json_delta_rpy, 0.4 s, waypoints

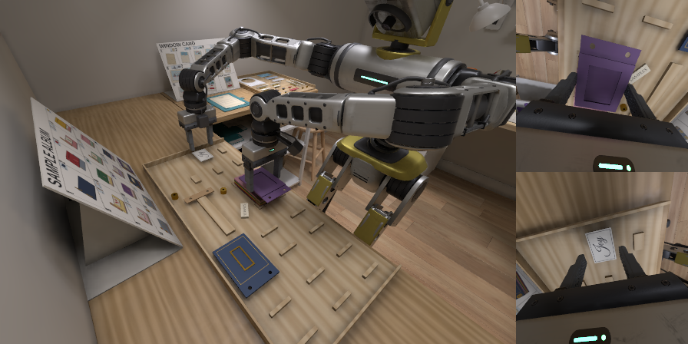R 452 -357 63, 0 0 -100, -100 -4 0, 58. L 403 -69 70, -1 0 -100, 100 4 -1, 84. Base. Camera 726 324 472, -49 -64 -59, -80 60 2

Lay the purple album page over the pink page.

{"right": {"position": {"x": 0.1, "y": 0.7, "z": -0.6}, "rotation": {"roll": -0.3, "pitch": -0.1, "yaw": -0.2}}, "left": {"position": {"x": -7.4, "y": -36.8, "z": 0.0}, "rotation": {"roll": -0.2, "pitch": -0.1, "yaw": -0.3}, "grip": 0.73}, "base": {"forward": -0.5, "left": 0.0, "turn_left": 0.0}}
